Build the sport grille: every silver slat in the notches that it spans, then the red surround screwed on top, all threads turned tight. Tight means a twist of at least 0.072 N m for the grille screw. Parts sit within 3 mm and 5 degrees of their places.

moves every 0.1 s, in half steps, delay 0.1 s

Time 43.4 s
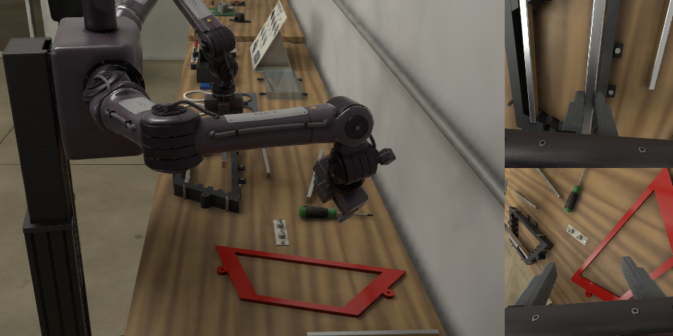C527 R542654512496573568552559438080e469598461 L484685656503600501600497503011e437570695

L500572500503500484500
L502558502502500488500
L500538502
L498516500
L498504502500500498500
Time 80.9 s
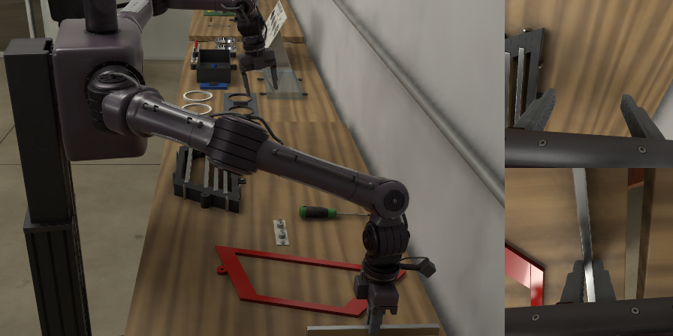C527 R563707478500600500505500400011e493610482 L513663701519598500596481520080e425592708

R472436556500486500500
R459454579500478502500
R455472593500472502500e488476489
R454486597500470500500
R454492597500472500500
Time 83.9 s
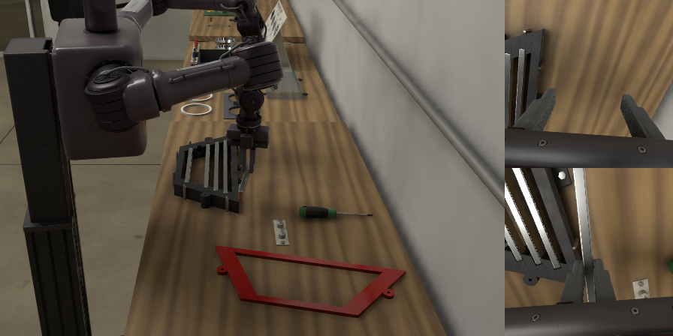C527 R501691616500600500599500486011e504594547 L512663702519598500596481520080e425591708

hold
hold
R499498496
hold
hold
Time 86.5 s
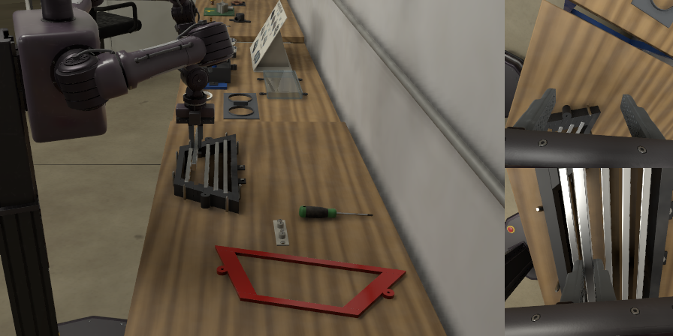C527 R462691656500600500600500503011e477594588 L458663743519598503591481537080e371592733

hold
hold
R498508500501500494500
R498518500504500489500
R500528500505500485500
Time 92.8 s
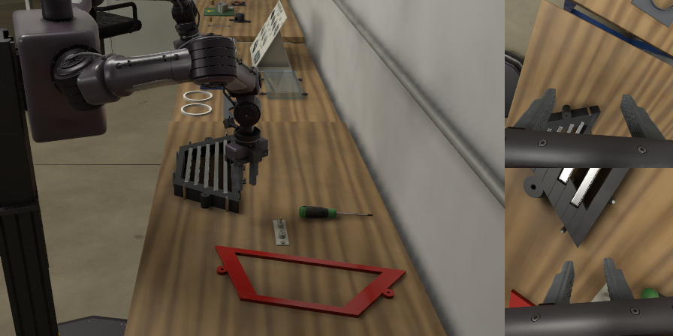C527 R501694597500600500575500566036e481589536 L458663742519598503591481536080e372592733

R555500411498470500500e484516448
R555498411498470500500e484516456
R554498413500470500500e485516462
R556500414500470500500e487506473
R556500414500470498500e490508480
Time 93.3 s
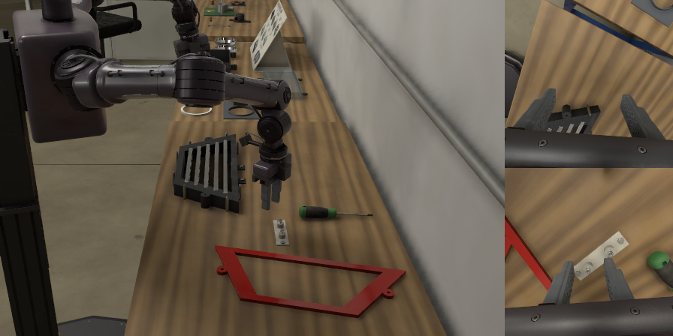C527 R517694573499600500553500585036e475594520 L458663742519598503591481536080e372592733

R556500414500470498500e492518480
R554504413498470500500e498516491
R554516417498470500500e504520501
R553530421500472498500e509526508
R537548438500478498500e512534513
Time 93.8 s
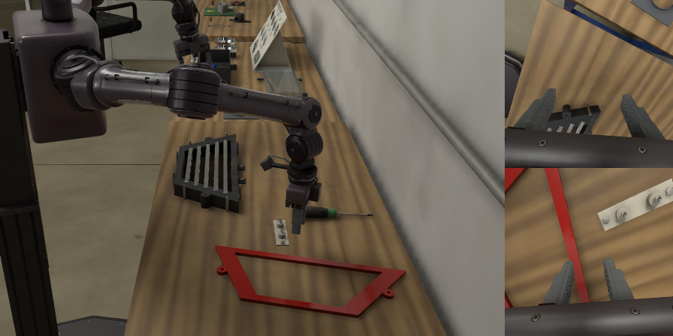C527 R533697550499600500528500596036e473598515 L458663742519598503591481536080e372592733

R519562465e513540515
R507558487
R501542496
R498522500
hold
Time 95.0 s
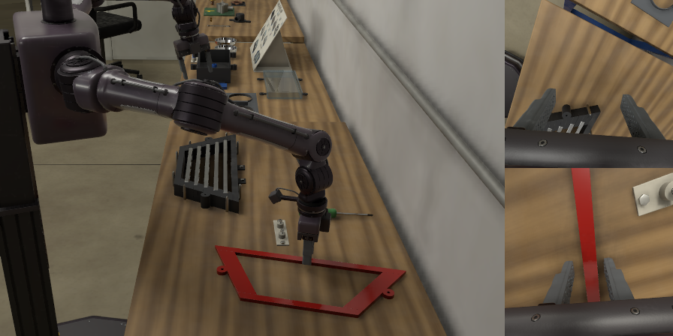C527 R537711543500600500521500598036e475607518 L458663742519598503591481536080e372592733

R496500499
R498506500
R498514500
R498514500
R498510500
hold
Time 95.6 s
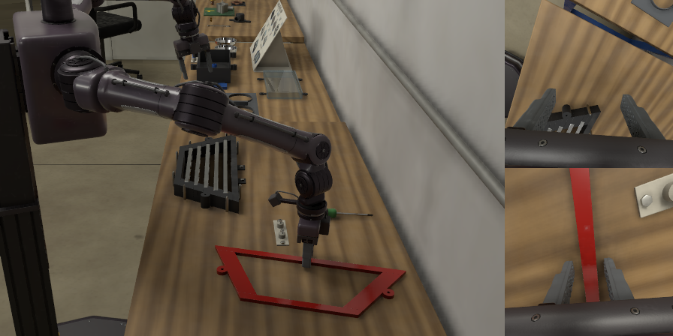C527 R537714543500600500521500598036e476608518 L458663742519598503591481536080e372592733

hold
R496498499500498500464
hold
R498498500
hold
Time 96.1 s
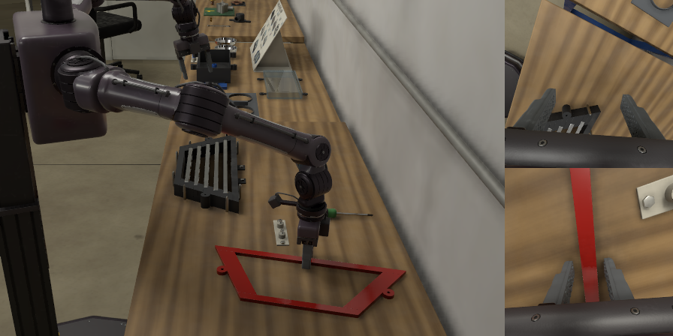C527 R537715543500600500520500598036e476608519 L458663742519598503591481536080e372592733

hold
hold
R498496500
R498482500
R496464499
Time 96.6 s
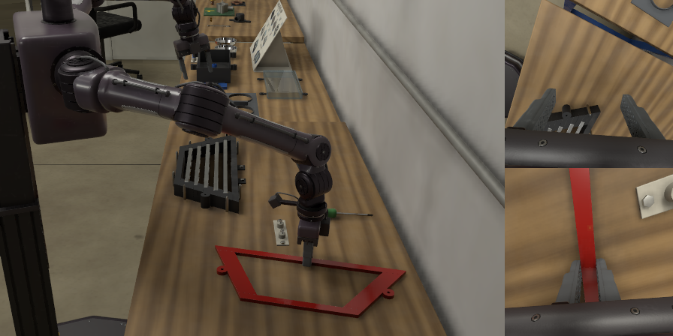C527 R537714543500600500520500598018e476608519 L459663742519598504591481536080e372592733

R493442507
R488426520498502500500
R478428547498510500500
R469440571500520502500
R462460586500526502500
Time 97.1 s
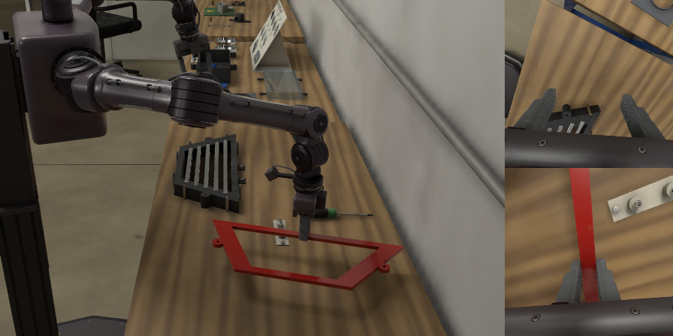C527 R534698550501600500526500597018e473602515 L458663742519598504591481536080e372592733

R458480594500530500500e518488532
R458492596500530500500e521496537
R458496596500530500500e525502548
R456498595500532502500
R458496596500532500500
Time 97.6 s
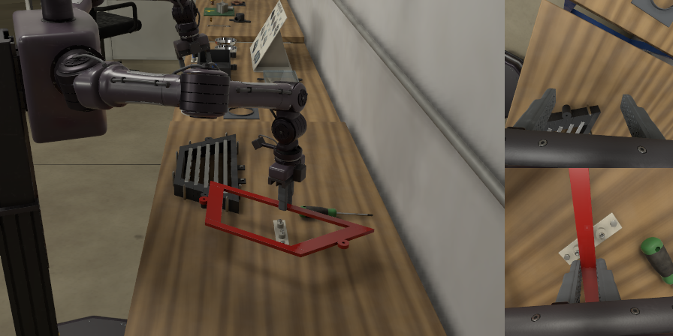C527 R524694577500600500553500585018e477600522 L458663742519598503591481536080e372592733

R456498595500532500500e524492564
R456498595500532502500e523488570
R458496596500532502500e521496578
R456498595500532500500e517494579
R458498594500532500500e512494580
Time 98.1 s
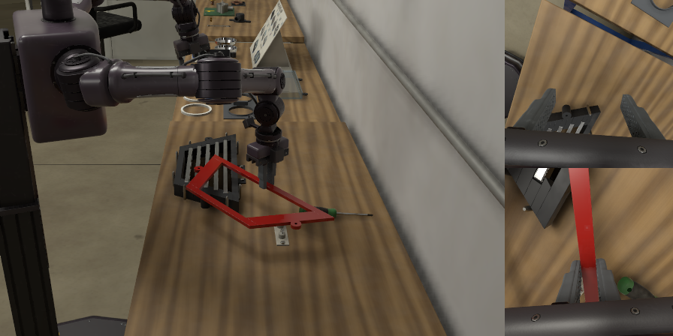C527 R512694604500600500577500564018e483600538 L458663742519598503591481536080e372592733

R458498594500532500500e509502586
R458498594500532500500e503494586
R458496594502532500500e498498591
R458496594502532502500e493506586
R457498591500530502500e485504593
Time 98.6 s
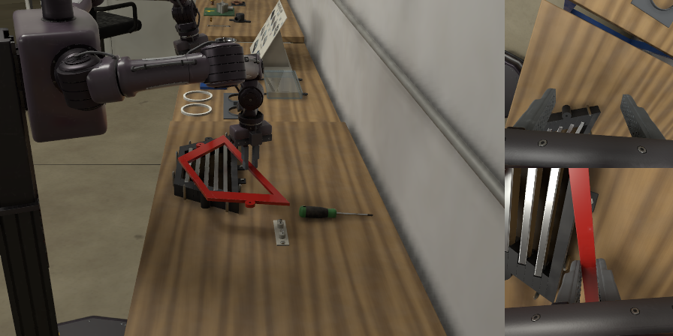C527 R501694631500600500593500537018e485598561 L458663742519598503591481536080e372591733

R457498591500530500500e478500598
R461498590500532500500e475510591
R467510573502528500500e477526575
R476522550502524500500e478530559
R487528524502514500500e487522534
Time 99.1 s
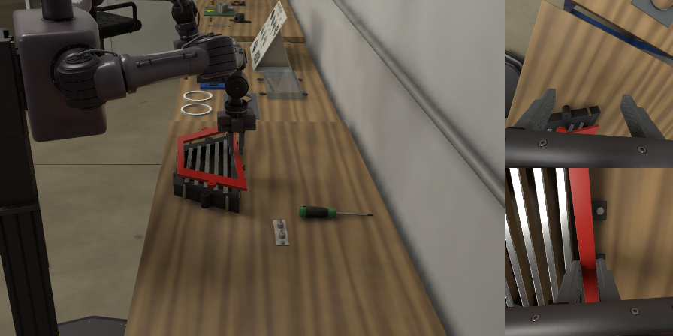C527 R492696654500600500600500508018e480601584 L458663742519598503591481536080e372591733

R495526505502506500500
R499516494
hold
hold
hold
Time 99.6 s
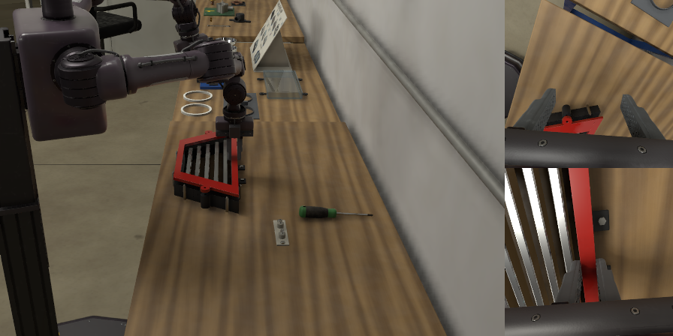C527 R491701656500600500600500503018e478605588 L458663742519598503591481536080e372591733

hold
R499496496500500502500
hold
R499498496
hold
hold
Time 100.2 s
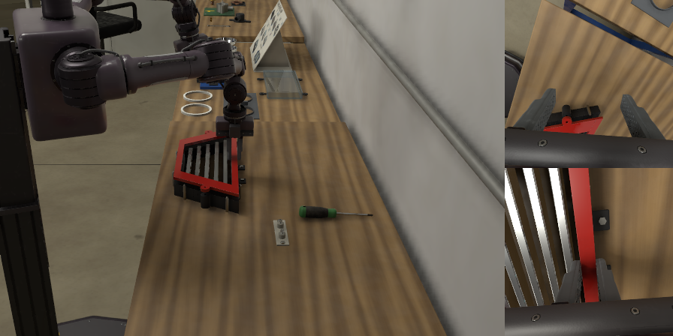C527 R491701656500600500600500503018e478604588 L458663742519598503591481536080e372591733

hold
R499500496
R499502496499500504500
R499506496
R496508497
R496508497
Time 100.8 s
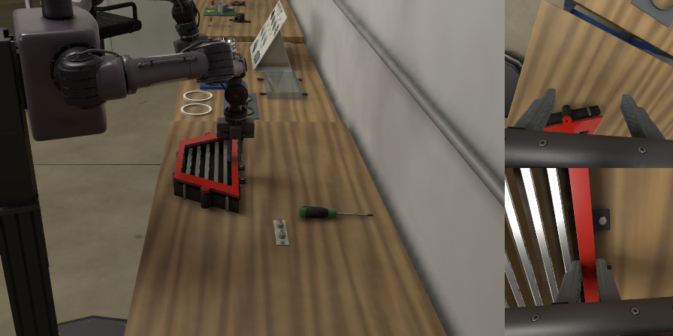C527 R491703656498600499600502503018e478605588 L458663742519598503591481536080e372591733

R498506498
R499506496
R497508495
R497506495
hold
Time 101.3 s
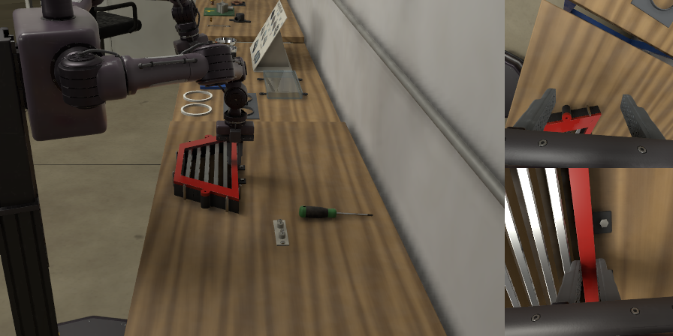C527 R491705657499600500600501503018e478607589 L458663742519598503591481536080e372591733

hold
hold
R499502494500500500510
R499502494500500500506
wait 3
R498498498
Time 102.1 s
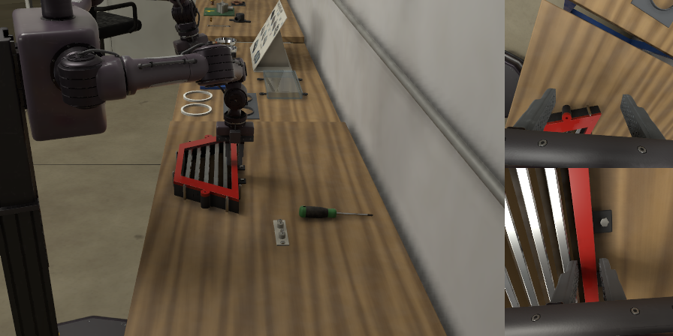C527 R491705656499600500600502503025e478607588 L458663742519598503591481536080e372591733

R498488500
R498470500
R498460498500494500500
R498462498500482500500
R498468498500474498500
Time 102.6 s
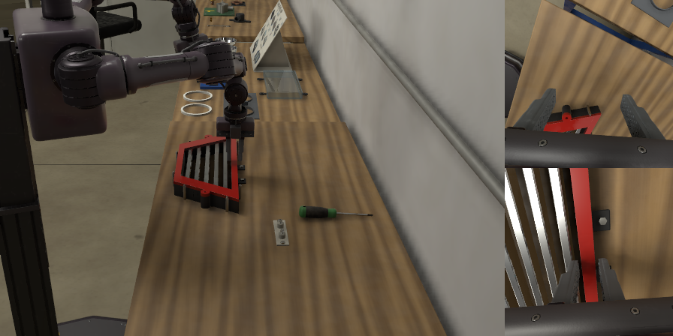C527 R491700656499600500600501505024e478605588 L458663742519598503591481536080e372591733

R496470499500472498500
R493470503500476498500
R490470510500484498500
R490478510500490500500
hold
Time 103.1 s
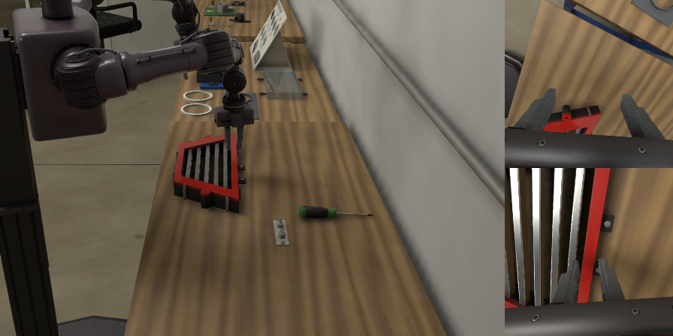C527 R490692658500600500596500527024e478599588 L458663742519598503591481536080e372591733

hold
hold
hold
hold
B501499497
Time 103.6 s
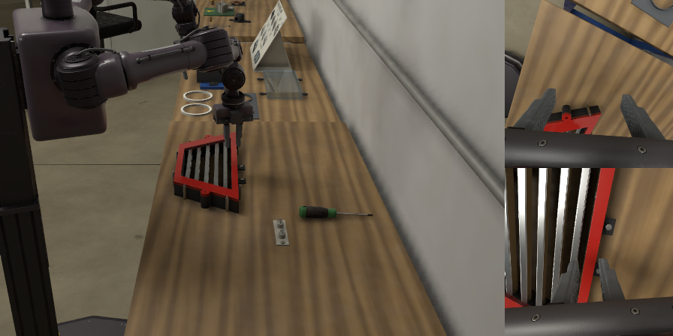C527 R489691659500600500596500529024e477598589 L458663742519598503591481536080e372591733

B503495487
B506490472
B509485458
B512481447
B514478438
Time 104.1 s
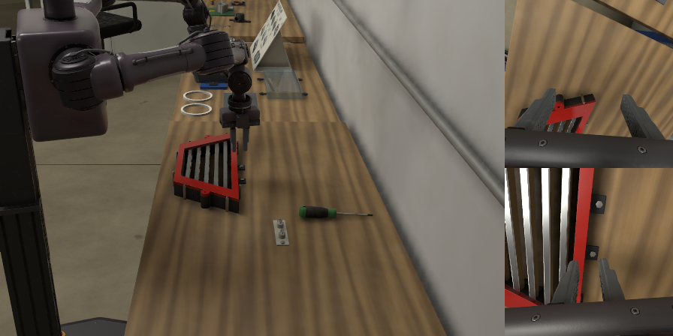C527 R497691647500600499598500521024e480598578 L472663733520598502594481529080e386591730

B515475432
B515474429
B515474429
B514476432
B513478439
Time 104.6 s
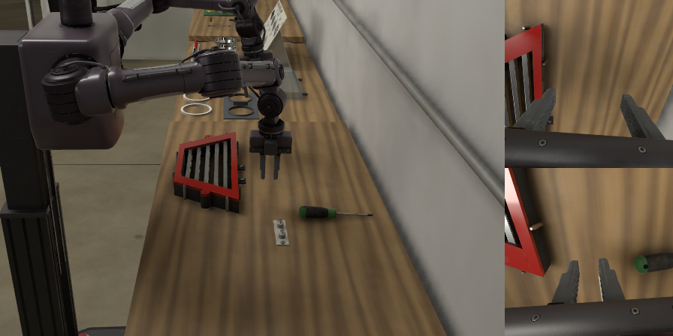C527 R517691603500600500600500495024e482598541 L515663692519598497598481504080e430591712

B511482448
B509486459
B506491472
B503495487
hold
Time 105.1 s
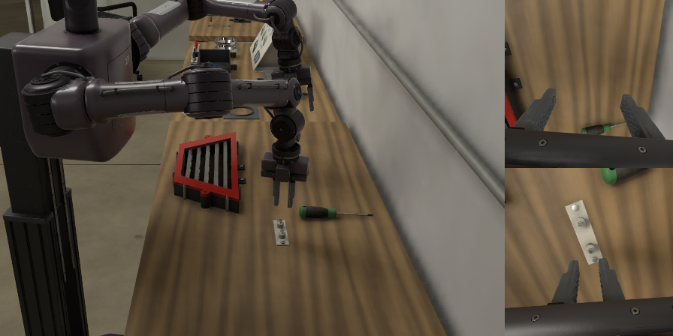C527 R523691570500600500597500477024e478598516 L538663658518598494597481486080e458591694

hold
hold
hold
hold
hold
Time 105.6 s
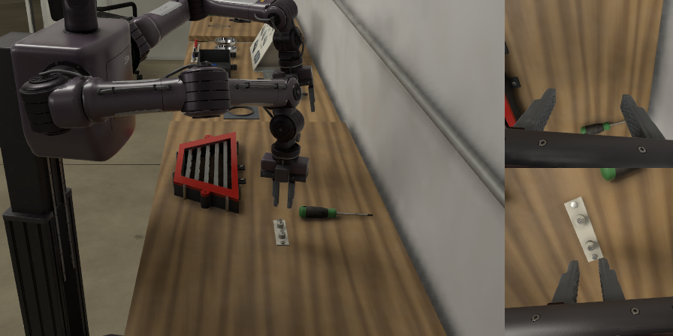C527 R523691570500600500597500477024e478598515 L538663658518598493597481486080e458591693

hold
hold
R496516499
R496538499
R496554497
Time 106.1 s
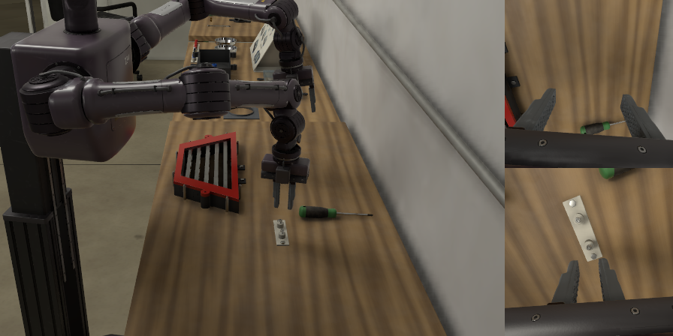C527 R523693569500600500597500477024e478599515 L538663657518598493597481486080e458591693

R496558497
R496546499
R496530499
R496514497
hold
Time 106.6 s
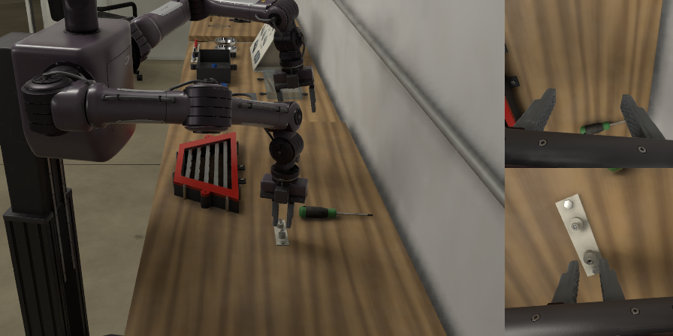C527 R523706569500600500597500477024e478607517 L538663657518598493597481486080e458591693

hold
hold
R498506498
R498514498
R498514498
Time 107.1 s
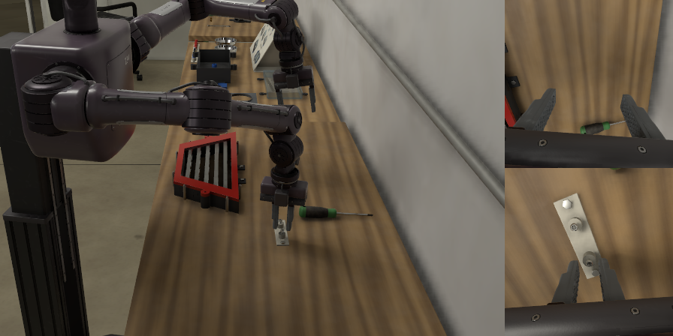C527 R523708569500600500597500477024e478608517 L538663657518598493597481486080e458591693

R498508498
R496504499
hold
hold
R498498498500498500476
hold
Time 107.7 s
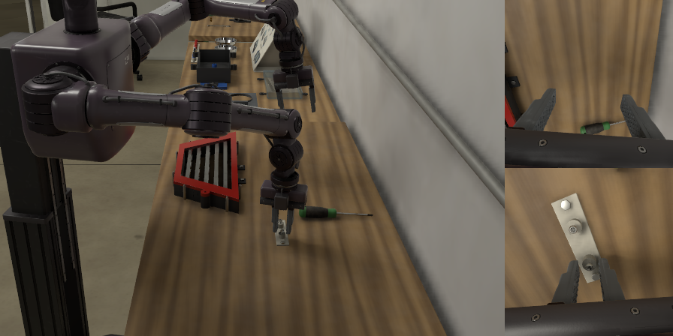C527 R523710569500600500597500477024e478609518 L538663657518598493597481486080e458591693

hold
hold
hold
hold
R496496499 L497500493500500500460
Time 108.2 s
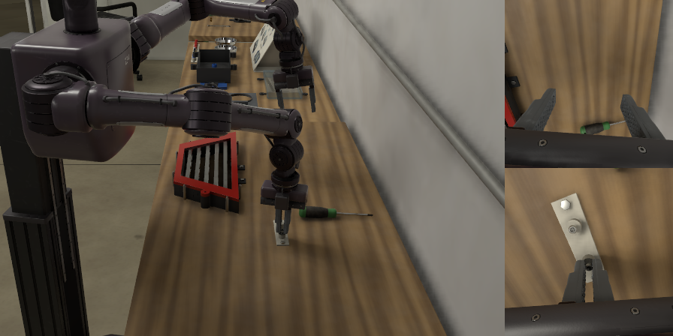C527 R523710569500600500597500478008e478609518 L538663657518598493597481486080e458591693

R496484499 L494506478500498500460
R495468495 L490514459502498502460
R486448487 L485522436501496504460
R475436481500496500500e497456467 L482530419501494506462
R456446467500484500500 L480534410501494506500
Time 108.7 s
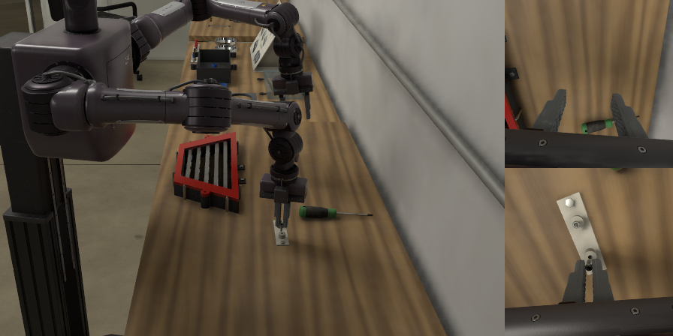C527 R522703569500600500597500478008e478605515 L537666649516598494598483488047e462591690

R440462453500472500500 L480534408501494506500
R433476448502466500500 L480534410501494506500e551496451
R429486447500466502500 L480536410501494506500e552496443
R430494445500466502500 L480536410501494504500
R430498445500466502500 L481536412501494504500
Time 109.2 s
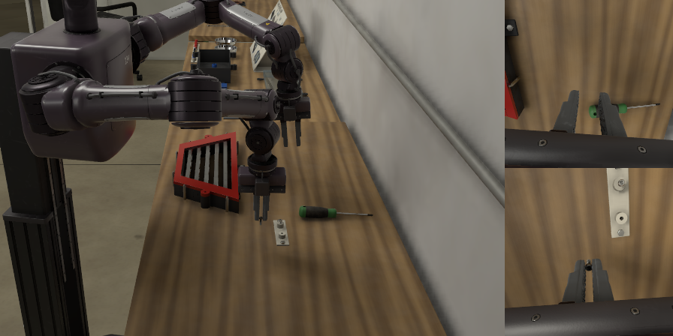C527 R507693557500600500600500502008e474596496 L532676624510599496599489493024e475590679

R430500445500466500500 L481536411501494506500
R429500447500466500500 L482536409501494506500
R429500447500464500500e466486446 L480538410503494507500e543516421
R431498447500466500500e463486450 L481538412503494507500e539518418
R435498450500468502500e463492452 L480544416501494504500e533526419
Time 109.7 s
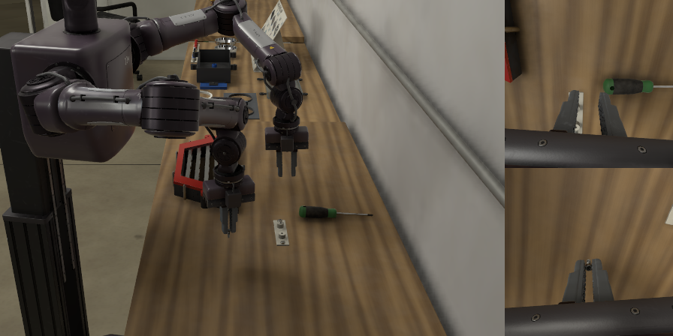C527 R488693542501600500594499535008e465592479 L527687600505600499600495499024e487593660

R442500455500472502500e464496456 L483550423501494504500
R456502467500484500500 L488558447501496504500
R470502478500486500500 L492560470500498502500
R484500491498454500500 L496550489
R494498501498418500500 L498532500
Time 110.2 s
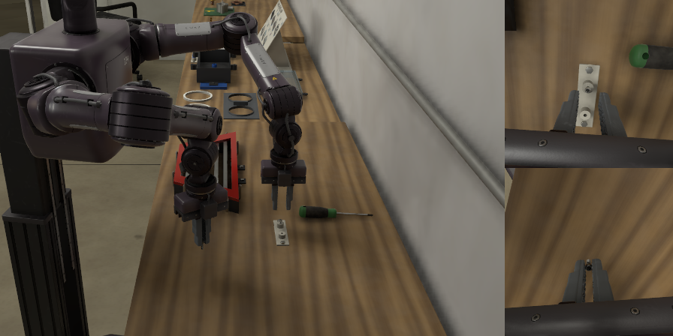C527 R474694531500600501583499556008e455591468 L523702582500600501600500504024e493602643

R497498504500404500500e504484511 L497514504500500500500
R500500502500400500500
R498500500500400500500 L498498502
R498498500500400500500
R498498502500400500500e502480509
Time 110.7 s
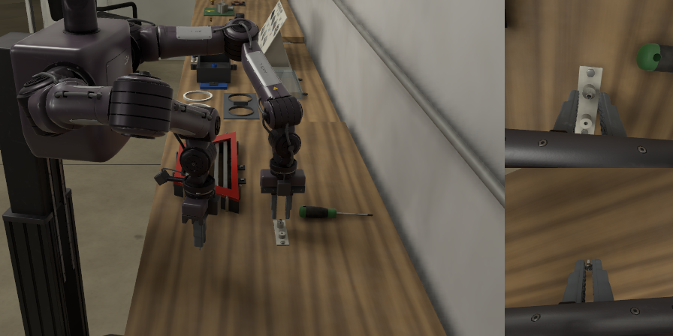C527 R474694531500600500511500599008e456588469 L523707582500600500600500504024e494605641

R498498502500400500500
R500498502500400500500
R498498502500400500500
R498498500500400500500e500504498
R498500500502398500500
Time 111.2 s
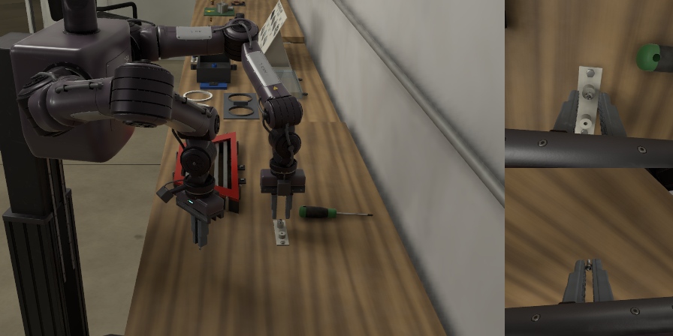C527 R474694531500600500425500566008e456583472 L523707582500600500600500504024e494605641

R498500500500400500500
R498498502500400498500e502502502
R497498504500400500500
R498500502500400500500
R500498500500398500500
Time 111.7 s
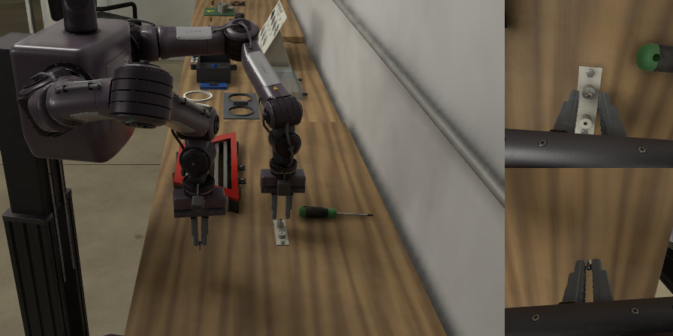C527 R474694531500600500403500476008e456584472 L523707582500600500600500504024e494605641

R498498502500406500500
R498498502500442500500
R498500502500480500500
R498500500
hold
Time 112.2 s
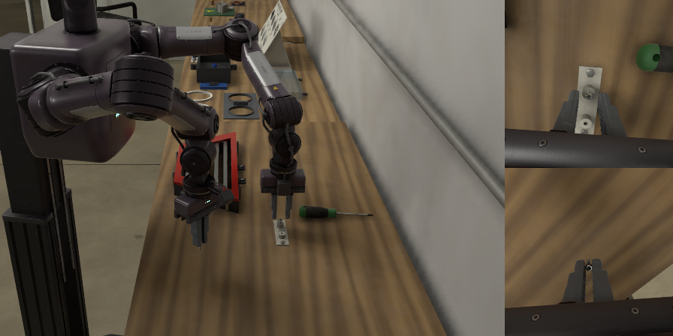C527 R474694531500600500437500422008e456581473 L523707582500600500600500504024e494605641

hold
R498498502
R497498504
L498496502
hold
hold
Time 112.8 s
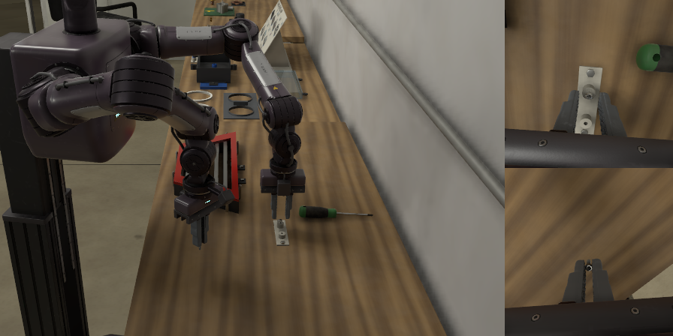C527 R474694531500600500437500423008e456581473 L523707582500600500600500504024e494605642

hold
R500498502 L498508500
L496514499
L496514499
L498510500
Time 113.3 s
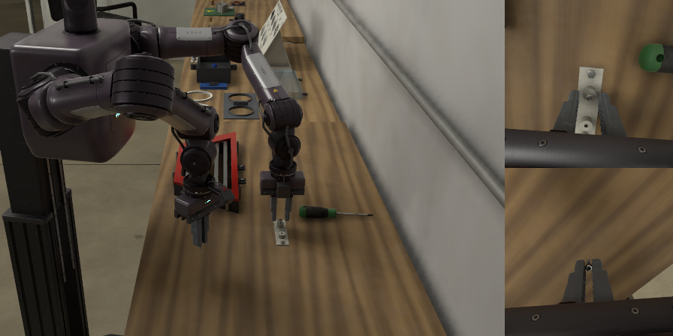C527 R474694531500600500437500423008e456581473 L523709582500600501600500504024e494606641

hold
hold
L498498502500500500476
hold
hold
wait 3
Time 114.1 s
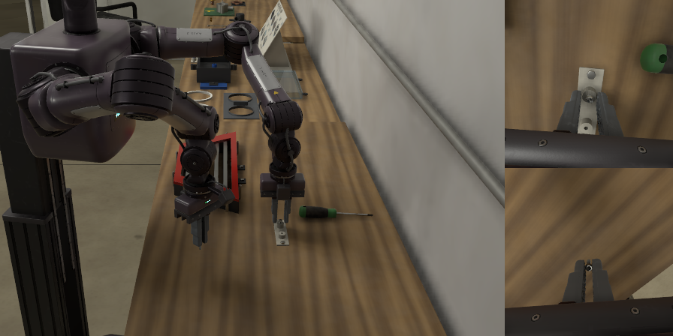C527 R474694531500600500437500423008e456581473 L523710581500600501600500504012e494607641

L498496502
L498484502
L500468502
L505448505498498500500
L513434509500494500500e496462507
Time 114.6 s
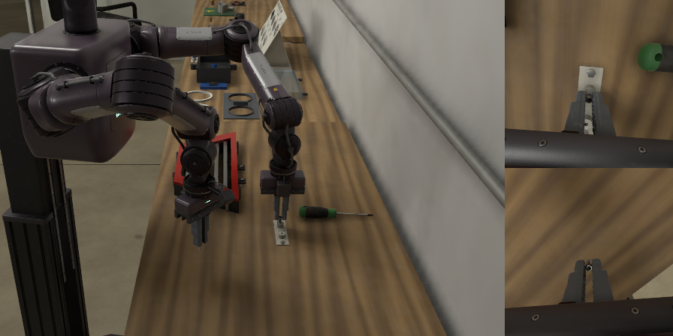C527 R474694531500600500437500423008e456581473 L523706582500600500600500504008e494605642

L527442518500484500500
L542460525500472500500
L553478531500466500500
L559490532500466500500
L553496529500470500500
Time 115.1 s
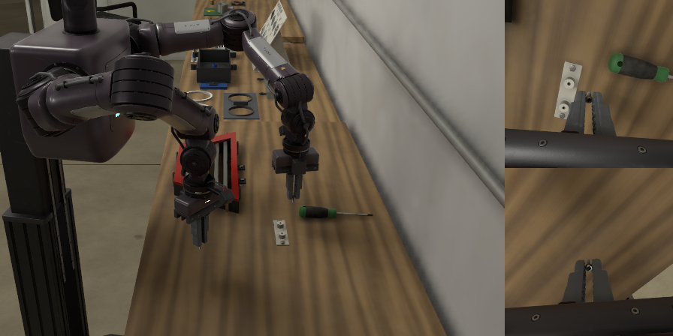C527 R474694531500600500437500423008e456581473 L533694587500600500597500523008e493599644

L547498528500474500500
L536502524500482498500
L525502517500484498500
L513500509500452500500e503508486
L502498502500412500500e502504490
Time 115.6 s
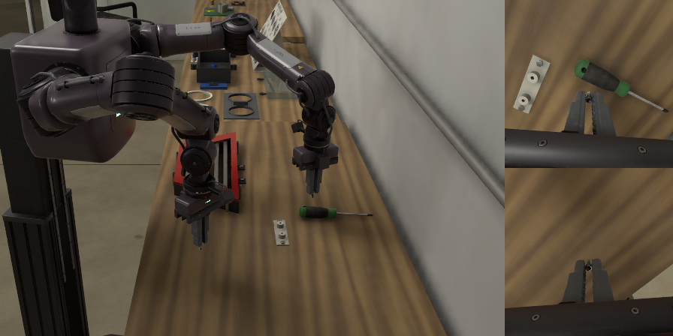C527 R474694531500600500437500423008e456581473 L545694593500600500590500544008e493601642

L498500500500394500500e502504492
L496500499500392500500e502504492
L496498501500392500500e502502492
L498498502500400500500
L498500502500438500500
